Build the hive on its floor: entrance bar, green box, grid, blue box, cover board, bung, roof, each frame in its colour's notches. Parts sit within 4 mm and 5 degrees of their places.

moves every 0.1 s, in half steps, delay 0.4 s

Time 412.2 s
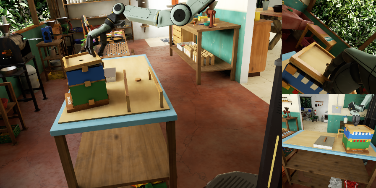C523 R433569555480598492408479468006t519543648i530568649m508568649r486551568e546525535

Rt500499500i500501500m500501500
hold
Rt500499500
Rt500499500i500500499m500500499
Rt500497500i500503500m500503500
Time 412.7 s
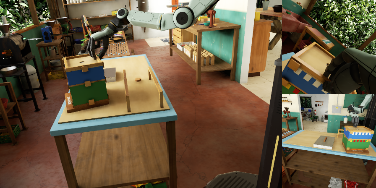C523 R433572555474596490409473468008t519542648i530569650m508569649r486551568e550529535

Rt500493500i500508500m500508500r500499503
Rt501492500i500510500m500510500r500498507
Rt501495500i500506500m500510500r500497508
Rm500503501r500498508
Rt500500501m500499501
Rr500500503
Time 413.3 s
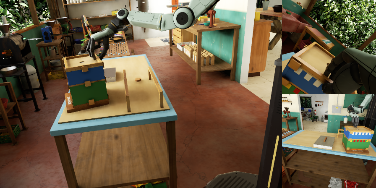C523 R433573555474596490409473468016t519538648i530573650m508573649r486551568e550529535

hold
Rr500500501
hold
hold
R500482500
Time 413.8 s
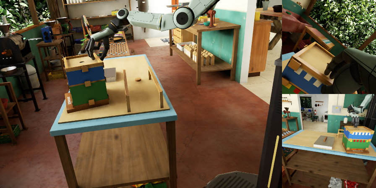C523 R433573555474596490409473468028t520533649i530580650m508580650r486548579e550529535

R500462500
R500448500
R500446500
R500454500
R500468500
R500482500
hold
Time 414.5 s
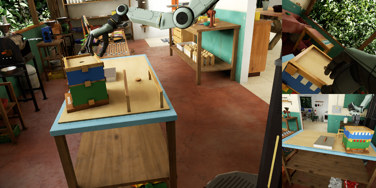C523 R433566555474596490409473468027t520533649i530580650m508580650r486548580e550529535

hold
hold
B500500498
B501500491
B503500482
